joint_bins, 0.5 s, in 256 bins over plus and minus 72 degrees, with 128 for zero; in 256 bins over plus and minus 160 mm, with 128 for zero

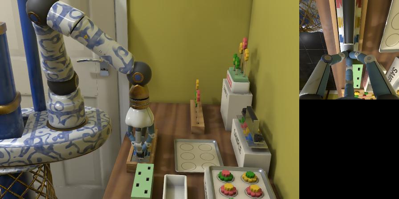R joints -76 -31 -113 122 -38 51 32, 299 -279 78, 0 1 -100, 68 -73 -1, 4, tips 0 -11 147, 8 5 146, -8 6 146. Torso joints 471. Base. Camera 155 -1160 608, 18 91 -38, 98 -20 0

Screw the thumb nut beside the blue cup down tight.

112 140 105 128 147 121 214 20 128 128 128 129 129 129 127 128 129 128 128 128 128
